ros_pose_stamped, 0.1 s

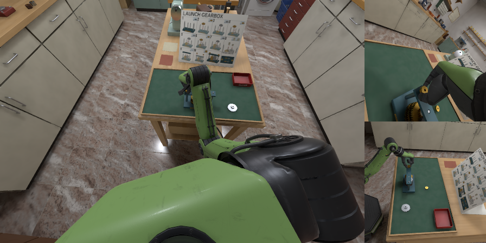R 535 -171 130, 6 -18 -98, 98 22 2, 8, tips 17 31 124, 15 64 125, 7 44 67, -10 41 58. Base. Camera 111 -18 639, 43 -13 -89, -29 -96 0
pose: {position: {x: 0.5354, y: -0.1707, z: 0.1295}, orientation: {x: 0.623, y: 0.776, z: -0.051, w: 0.082}}
gripper: {position: 0.0081}
thumb: {thumb_x: 0.0166, thumb_y: 0.0308, thumb_z: 0.1241}
index: {index_x: 0.0153, index_y: 0.0641, index_z: 0.1250}
middle: {middle_x: 0.0066, middle_y: 0.0436, middle_z: 0.0665}
ring: {ring_x: -0.0101, ring_y: 0.0413, ring_z: 0.0584}
base: {forward: 0.0000, left: 0.0000, turn_left: 0.000}

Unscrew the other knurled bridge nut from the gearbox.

pose: {position: {x: 0.5344, y: -0.1691, z: 0.1289}, orientation: {x: 0.443, y: 0.865, z: -0.128, w: 0.198}}
gripper: {position: 0.0000}
thumb: {thumb_x: 0.0156, thumb_y: 0.0458, thumb_z: 0.1191}
index: {index_x: 0.0181, index_y: 0.0494, index_z: 0.1200}
middle: {middle_x: 0.0066, middle_y: 0.0436, middle_z: 0.0635}
ring: {ring_x: -0.0101, ring_y: 0.0418, ring_z: 0.0565}
